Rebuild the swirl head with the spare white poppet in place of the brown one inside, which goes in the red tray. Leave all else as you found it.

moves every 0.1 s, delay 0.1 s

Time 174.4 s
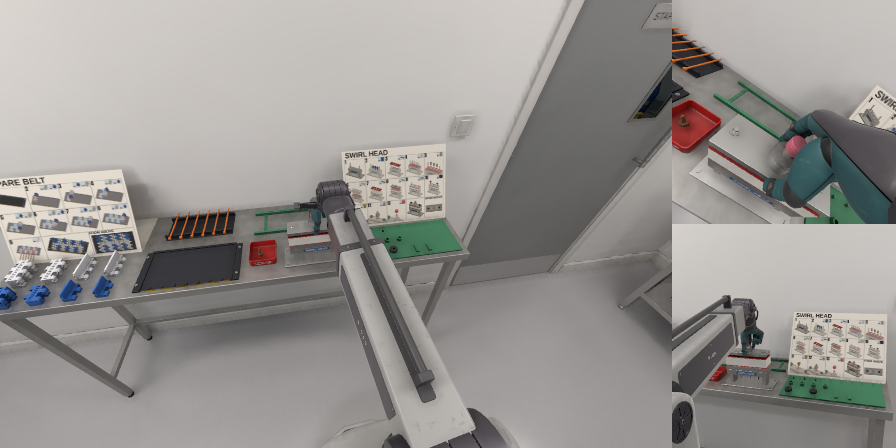C544 R484658420487599495481502598049t516514623i524578623m507578623r492529564l483531556e507611372 E488543

R501501500
R501499500
R501498500
hold
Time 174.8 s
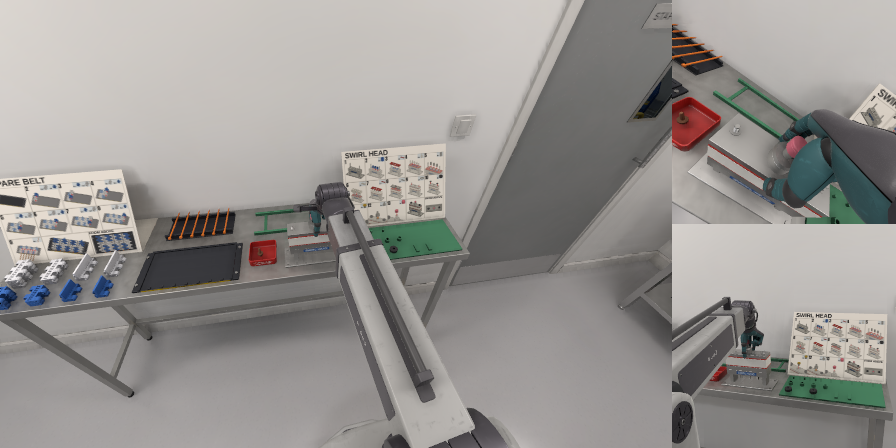C544 R484659420488599495481502598049t516514623i524578623m507578623r492529564l483531556e507612372 E488543

hold
R501501500t502527493i499485498m499485496r500500499
Rt500499500i500499500m500499500r500500501
Ri500501500m500501500r499500500
Rr500500499
Rt500500499i499500500m500500499r500500499
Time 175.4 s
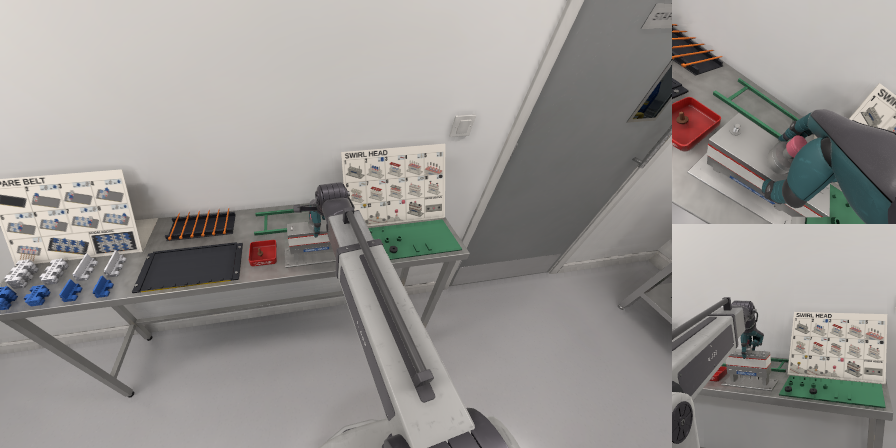C543 R484659420488599495481502598054t516512623i524581623m507581623r492529565l483531557e507612372 E488543

Ri500501500m500501500
Rt500496499i500504500m500504500r500500501l500500501
Rt499493500i500508500m500508500r500500503l500500502
Rt499493500i500510500m499510500r499501509l500500509
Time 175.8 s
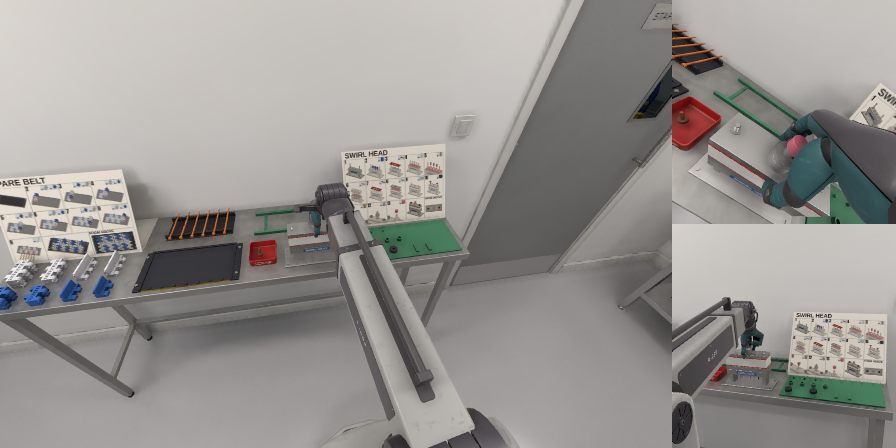C543 R484659420488599495481502598062t516508622i524585623m507585623r492528566l483531557e507612372 E488543

Ri500508499m499508500l500500506
Rt499499500i500504499m499504500r499501504l499501508
Ri499500500m500500499r500501503l499501506
R501496501t500498500i499502500m500501500r500501503l500501506
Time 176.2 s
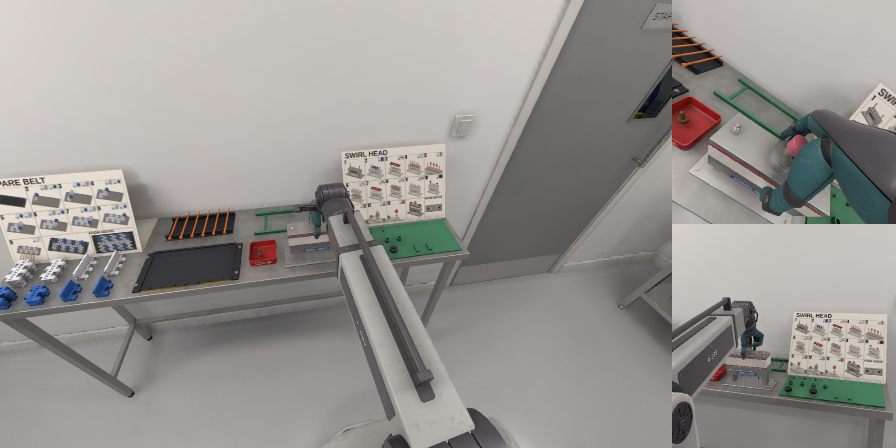C543 R484659420488599495481502598073t515504622i524593622m506592623r491530574l482531567e507612372 E488543

R502489501i500501500m500501500r500501503
R503479502i501500500r500501502
R504471502i500499500
R508466502500500499500t500504500i500497501m500497500
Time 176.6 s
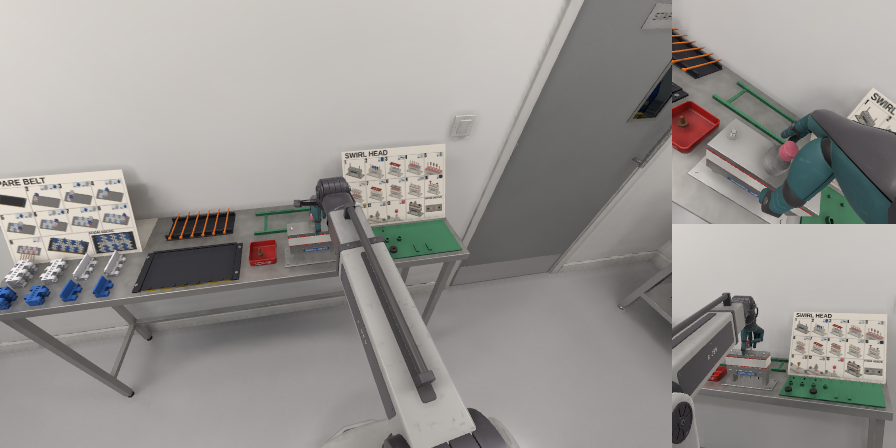C543 R485651420488599495481502598076t515502622i524593622m506593623r492531578l482532570e508606372 E488543

R513465501501502498500t500505500i500496501m500495500
R519469499501504496500i500493501m500495500
R525476496502505494500t500503500m500495500
R526483496502505493500t500503500
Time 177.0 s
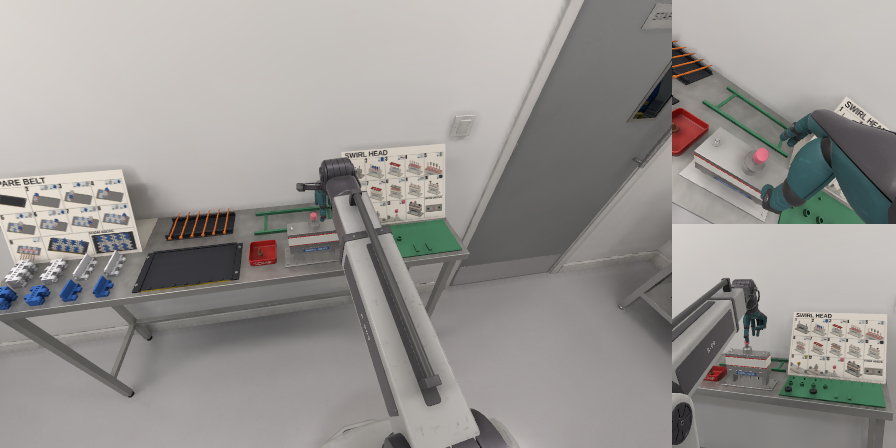C543 R493639420493600498486501599065t515507622i524586623m506587623r492531578l482532570e511595370 E488543

R522489496502505493500
R514493498501503495500t500499500i500501500
R507498500t500511499i499495500m500493499r500500498l500500499
Rt500499500i500501500m500499500r499500500l500501501
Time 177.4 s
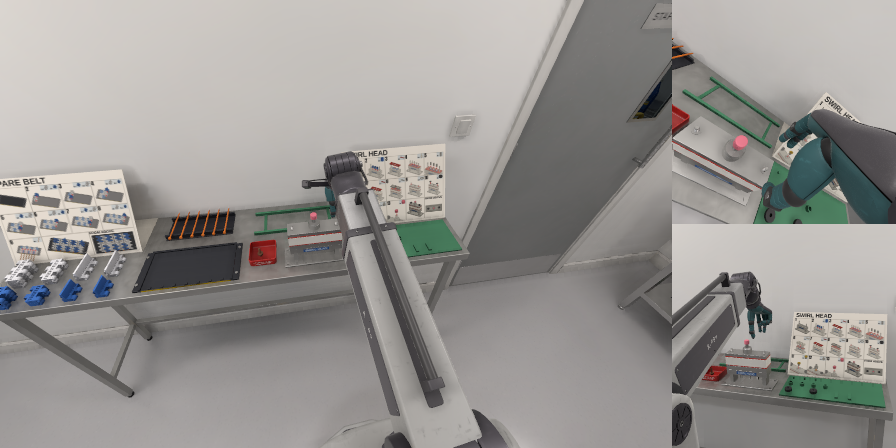C543 R499635418500600500490500600059t515511622i524585623m506584623r492531578l482532570e513592368 E488543

Rt500505500i500499500m500498500
Rt500496500i500502499m500503500
hold
Ri500501500m500502500
